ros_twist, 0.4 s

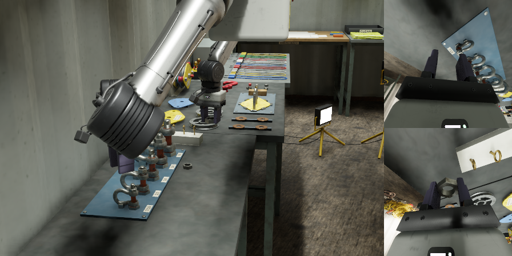R 169 -432 97, 0 0 -100, 96 -29 0, 38. L 294 188 161, 0 0 -100, 66 -75 0, 41. Base. Camera -77 1221 597, 18 -94 -31, -98 -18 -2

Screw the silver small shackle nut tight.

right_twist: {linear: {x: 0.080, y: 0.094, z: 0.057}, angular: {x: 0.01, y: 0.01, z: 2.04}}
right_gripper: {position: 0.000}
left_twist: {linear: {x: -0.001, y: -0.261, z: -0.069}, angular: {x: 0.01, y: 0.00, z: 1.82}}
left_gripper: {position: 0.041}
cmd_vel: {linear: {x: 0.000, y: 0.000}, angular: {z: 0.000}}
